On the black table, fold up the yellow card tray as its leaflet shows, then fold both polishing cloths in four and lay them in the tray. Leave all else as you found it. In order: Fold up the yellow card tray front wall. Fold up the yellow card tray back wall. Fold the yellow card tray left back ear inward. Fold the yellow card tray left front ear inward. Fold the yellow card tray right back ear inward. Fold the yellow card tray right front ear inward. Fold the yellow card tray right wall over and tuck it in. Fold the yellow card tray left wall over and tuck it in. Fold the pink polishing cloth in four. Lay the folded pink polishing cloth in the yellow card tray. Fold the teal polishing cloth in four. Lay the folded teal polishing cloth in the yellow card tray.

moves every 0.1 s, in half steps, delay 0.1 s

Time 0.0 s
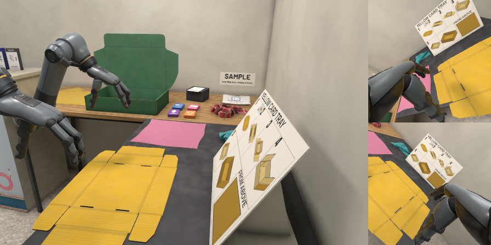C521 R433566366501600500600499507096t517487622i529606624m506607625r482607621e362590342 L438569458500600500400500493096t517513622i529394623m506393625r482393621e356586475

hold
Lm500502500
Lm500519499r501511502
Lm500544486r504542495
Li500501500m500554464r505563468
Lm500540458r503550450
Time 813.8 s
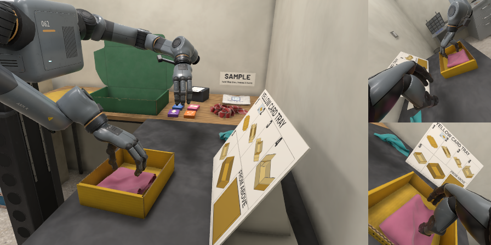C521 R462598409507600499598493484062t517508624i527586625m506586625r484587621e397498350 L498568472501599486492514599037t517480624i526427625m506427625r485427621e449519575

R500506504501502509500
R502508505503504510500
R502508505503504510500
R502508505502504511500
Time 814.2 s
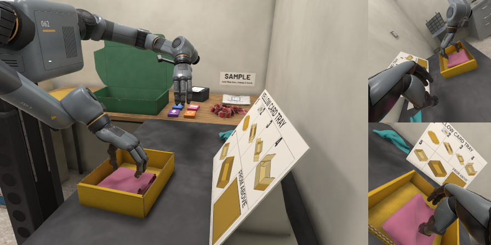C521 R462599410500600501598500482062t517508624i527586625m506586625r484587621e400499351 L498569472501599486492514599037t517480624i526427625m506427625r485427621e449519575

R502508505500504511500
R502508505501504509500
R503510503503504510500
R501510503502506511500
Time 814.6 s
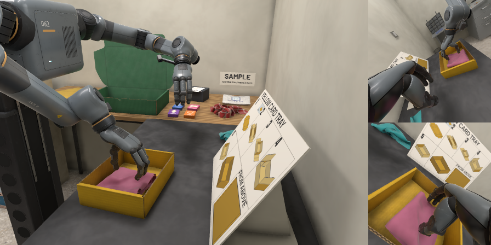C521 R462602411493600502597508479062t517508624i527586625m506586625r484587621e403499352 L498569472501599486492514599037t517480624i526427625m506427625r485427621e449519575

R501510503502506511500
R503510503503506510500
R503510503502506507500
R501510503502506507500
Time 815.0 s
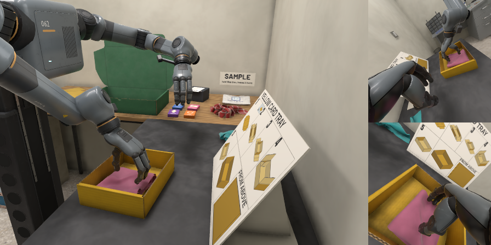C521 R462604411485599504596515475062t517508624i527586625m506586625r484587621e406499353 L498569472501599486492514599037t517480624i526427625m506427625r485427621e449519575

R500512500501506509500
R500512496502504507500
R498512493502504505500
R495510485
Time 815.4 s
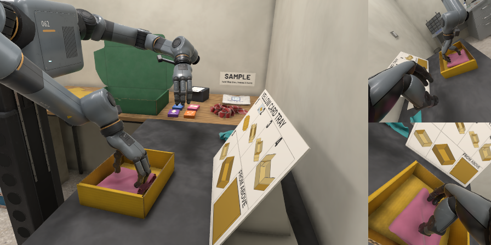C521 R462606411481598506594520472062t517508624i527586625m506586625r484587621e408500354 L498569472501599486492514599037t517480624i526427625m506427625r485427621e449519575

R493506480e491492496
R493502478
R496500482
R494500481
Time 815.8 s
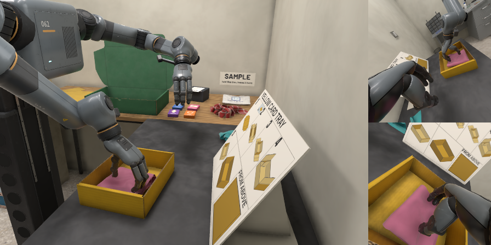C521 R461607407480598507593521471062t517508624i527586625m506586625r484587621e406499353 L498569472501599486492514599037t517480624i526427625m506427625r485427621e449519575

R496500483
R497500490
hold
hold
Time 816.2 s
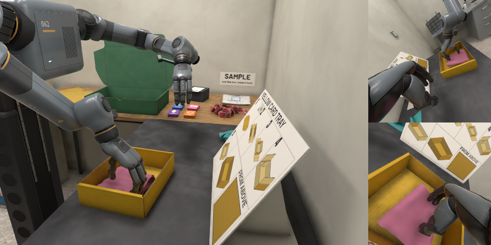C521 R460607404480598507593521471062t517508624i527586625m506586625r484587621e404498352 L498569472501599486492514599037t517480624i526427625m506427625r485427621e449519575

R500500500
R500496500 L500500504500498500500
R500478500 L507500522500492500500
R500456500499498497500 L512502543500484500500
R500442504498494493500 L514502554498480499500
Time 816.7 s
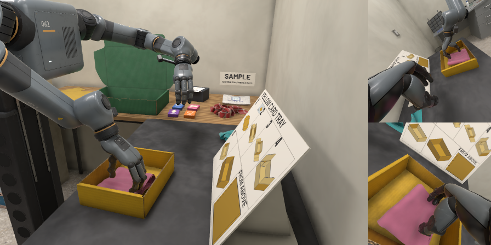C521 R461603404481598506594520472062t517508624i527586625m506586625r484587621e401496352 L499569477502599486486514598037t517480624i526427625m506427625r485427621e447518578

R502438507498490489500 L514502554498480499500
R505442510497488486500 L516502555498480499500
R508448512496486488500 L516504553498478499500
R513456518496484488500 L519506552498478499500
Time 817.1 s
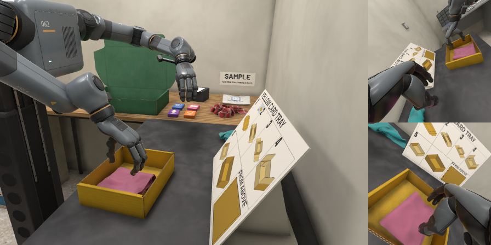C521 R462590406489599503597511480062t517508624i527586625m506586625r484587621e394491350 L503569489505599485471516594037t517480624i526427625m506427625r485427621e440515585

R516462525498484489500 L519506552498478499500
R522466534500482489500e509488504 L519506552498478499500
R526470540500480489500 L518506549500478500500
R530472545500480489500 L518506548500480500500
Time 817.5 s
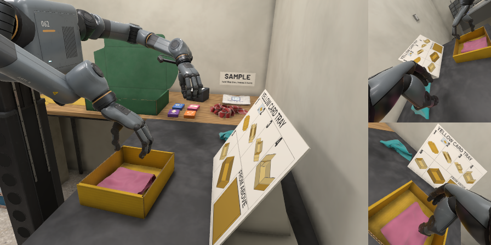C521 R466584412497600501600503491062t517508624i527586625m506586625r484587621e394490350 L506570498507598484458517589037t517480624i526427625m506427625r485427621e435513589

R534476551502480490500 L519506546498478499500
R535480554502480490500 L519506546498478499500
R533484553500482489500 L519506546498478499500
R532488551500482489500 L519506541499480497500
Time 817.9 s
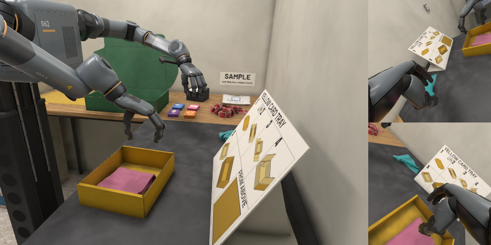C521 R474578424505600501600495507062t517508624i527586625m506586625r484587621e404490353 L511572510510598485443518580037t517480624i526427625m506427625r485427621e430509593

R534492547502482490500e539504515 L519508539499480497500
R531494544501484492500e539502517 L518510537500480500500
R531496542502484494500e538502519 L518508537500480500500
R531496542502486494500 L518506532499482497500
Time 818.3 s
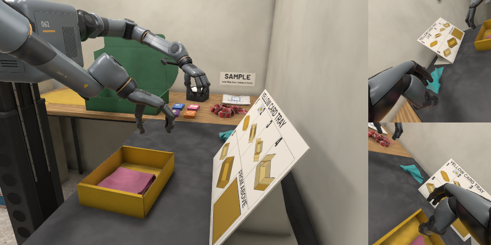C521 R480577432511599502598489518062t517508624i527586625m506586625r484587621e410491356 L515573517513598486433519572037t517480624i526427625m506427625r485427621e428508594

R532496540503486493500 L514508531499482497500
R528498538503486493500 L513508528498484499500
R529498537502486494500 L514506525500484500500
R528498534501488496500 L514506525500486500500
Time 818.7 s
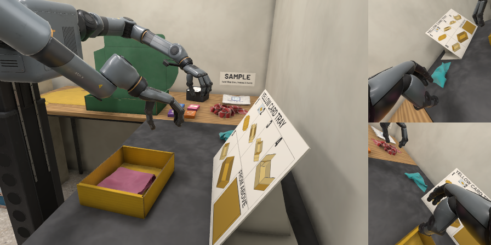C521 R488577442515599505594484529062t517508624i527586625m506586625r484587621e419493360 L519575524516598487424520561037t517480624i526427625m506427625r485427621e426505595

R528496534502488494500 L514504520499488497500
R527498531502490494500 L506504513
R525500531501490496500 L500500504500498500500
R524498528501490496500
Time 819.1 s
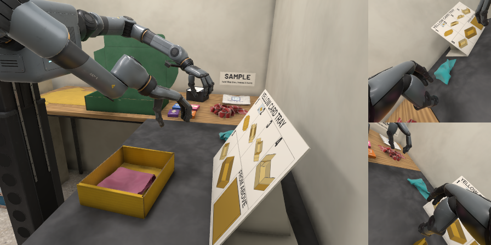C521 R494576449517598507591481537062t517508624i527586625m506586625r484587621e425495364 L520576527517598487420521557037t517480624i526427625m506427625r485427621e426505595

R521498523501492496500e520500516
R512500513501496496500
R504500506501498498500
hold
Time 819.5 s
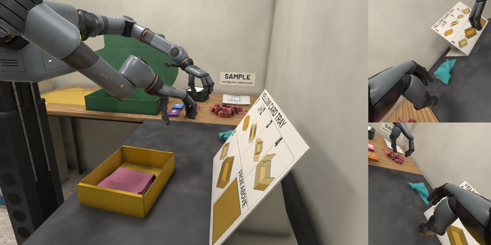C521 R497576452519598509589479540062t517508624i527586625m506586625r484587621e427496366 L520576527517598488420521557037t517480624i526427625m506427625r485427621e426505595

hold
hold
hold
L515506484502500501500t500505500i501494500m500495500r500495500e516520491
L528512470503500503500t500510500i501489500m500490500r499490500e535530481
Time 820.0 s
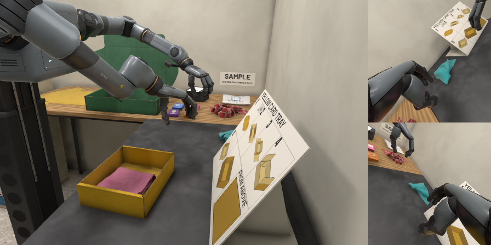C521 R497576452519598509589479540062t517508624i527586625m506586625r484587621e427496366 L521576526517598488420521557039t517481624i526426625m506425625r485426621e427506594

L535514464e544528474
L536514462501502503500e542520473
L534516461503502503500e544522469
L531516463e539524470
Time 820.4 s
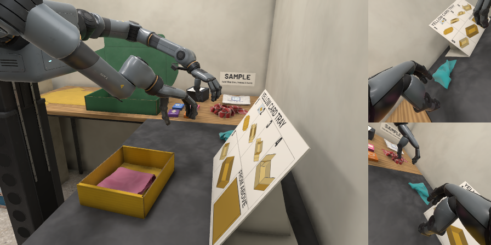C521 R497576452519598509589479540062t517508624i527586625m506586625r484587621e427496366 L529580518514598489420517558057t517490624i527417625m506417625r484417621e437512588

L533518463502502501500e538524467
L533518463501502503500
L533520463503502503500
L531522463
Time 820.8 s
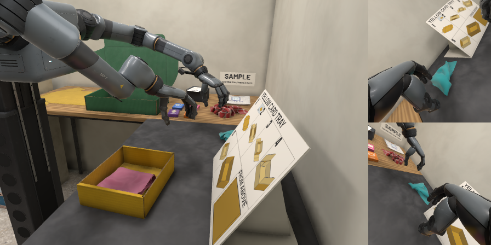C521 R497576452519598509589479540062t517508624i527586625m506586625r484587621e427496366 L536584510511599491421515559057t517490624i527416625m506417625r484417621e445517581

L532522461504500501500
L531522463503500503500
L531520463503502503500
L532522461503502503500
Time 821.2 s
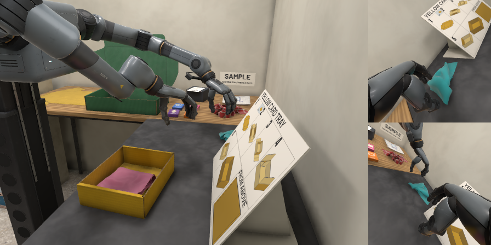C521 R497576452519598509589479540062t517508624i527586625m506586625r484587621e427496366 L542589502509599493421511560057t517490624i527416625m506417625r484417621e452521571

L533522459503502503500
L533524459503500503500
L530524460503500503500
L526526465505500504500
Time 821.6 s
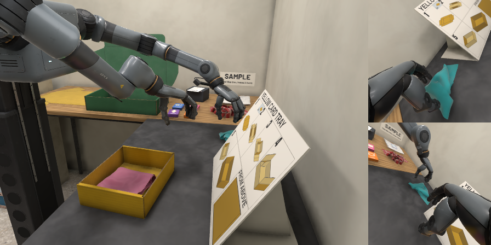C521 R497576452519598509589479540062t517508624i527586625m506586625r484587621e427496366 L549594493505600495421507561057t517490624i527416625m506417625r484417621e458526558

L521526474505502504500
L514528480
L509530486502500501500
L507532492
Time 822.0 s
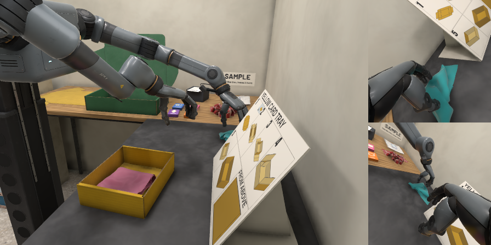C521 R497576452519598509589479540062t517508624i527586625m506586625r484587621e427496366 L552600488503600497422504562057t517490624i527416625m506417625r484417621e460528550

L504534495502500501500
L503536497
L503534497
L501532498502500501500
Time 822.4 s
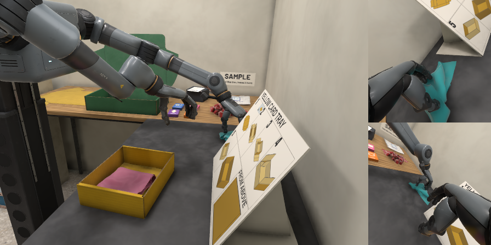C521 R497576452519598509589479540062t517508624i527586625m506586625r484587621e427496366 L553608487502600498422503562057t517490624i527416625m506417625r484417621e460533542

L500520500
L500508500
hold
hold
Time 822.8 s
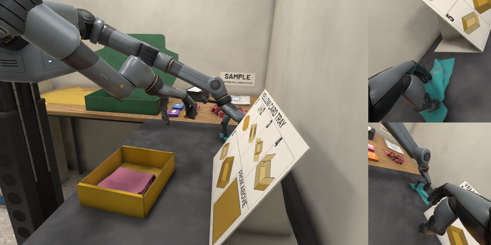C521 R497576452519598509589479540062t517508624i527586625m506586625r484587621e427496366 L553611487502600499422502562057t517490624i527416625m506417625r484417621e460534539

hold
Lm500499500
hold
L500504500
L500508500501500503500
L500508500
L500506500
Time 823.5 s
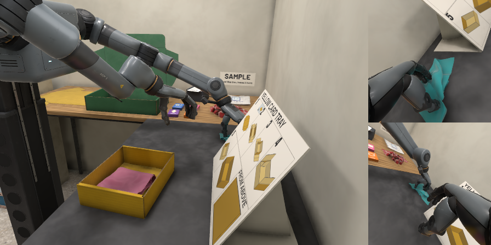C521 R497576452519598509589479540062t517508624i527586625m506586625r484587621e427496366 L553612487501600500422501562057t517490624i527416625m506416625r484417621e460534537

Lt499501500
L500504500
Lr500499501
hold
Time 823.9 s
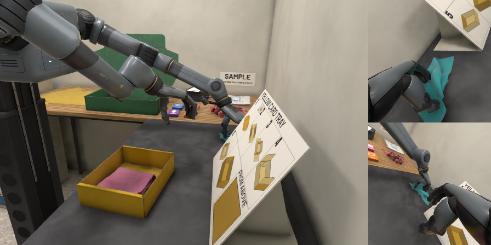C521 R497576452519598509589479540062t517508624i527586625m506586625r484587621e427496366 L553612487501600500422501562058t516490624i527416625m506416625r484417621e460535537

Lm500501500
Lm500501499
Lt501500500
hold
L497504501500498500500
L490502503500496500500
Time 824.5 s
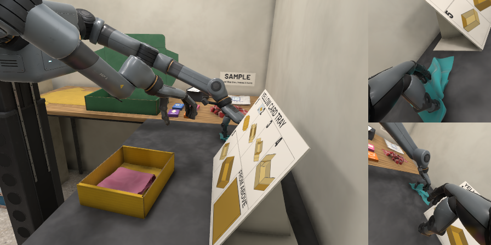C521 R497576452519598509589479540062t517508624i527586625m506586625r484587621e427496366 L553612487501600500422501562057t517490624i527416625m506417624r484416621e460535537

L482502504500494500500m500500501r500500499
L474502505500492500500
L468502505500492500500
L459504502499490502500e488496549
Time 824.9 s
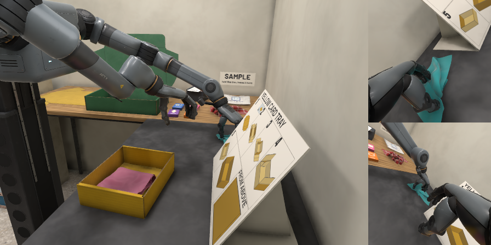C521 R497576452519598509589479540062t517508624i527586625m506586625r484587621e427496366 L548612488502600500418501558058t517490624i527416625m506416625r484416621e460533546

L457500488e471534536
L466496472497500501500e454574508
L483494489498498499500e445592486
L495500526502490501500e445580486
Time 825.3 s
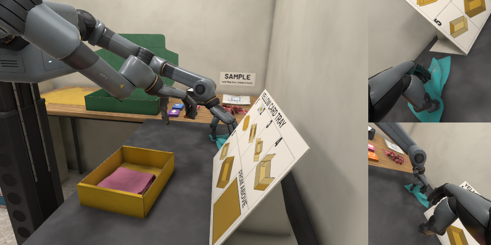C521 R497576452519598509589479540062t517508624i527586625m506586625r484587621e427496366 L541612485501600498417502555057t517490624i527416625m506416625r484416620e451545550

L496504535502488501500e461548496
L491504518502492501500e479520505
L484500503500494500500e480520503
L472500500500492500500e457546488
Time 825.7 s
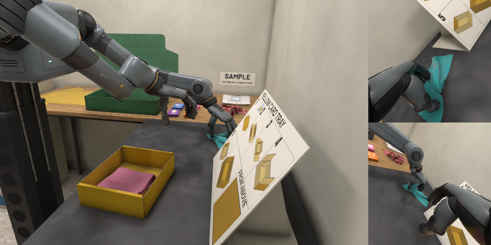C521 R497576452519598509589479540062t517508624i527586625m506586625r484587621e427496366 L539613489501600499413501549057t517490624i527416625m506416625r484416620e445553550

L463500503500490500500e439564475
L461500507502488501500e437560470
L464500506502488501500e443548470
L470502501500490500500e453534472
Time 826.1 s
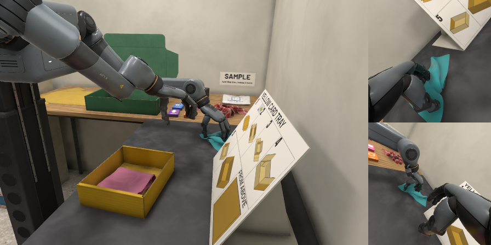C521 R496576452519598509589479540062t517508624i527586625m506586625r484587621e427496366 L531612490501600499409501542057t517490624i527416625m506416625r484416620e432565544

R500500500 L478502502500492500500e465524478
Le483512487
L496500499
hold
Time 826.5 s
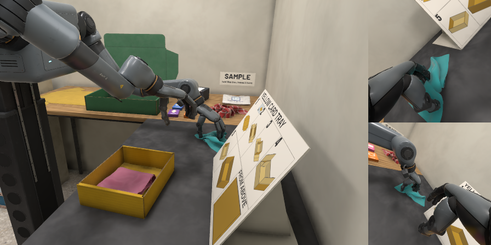C521 R497576452519598509589479540062t517508624i527586625m506586625r484587621e427496366 L528613490501600499408501539057t517490624i527416625m506416625r484416620e427568541

hold
hold
R485500488500494500500 L491500501
R471500474500490500500 L482500502
R463500467501488498500 L473500503
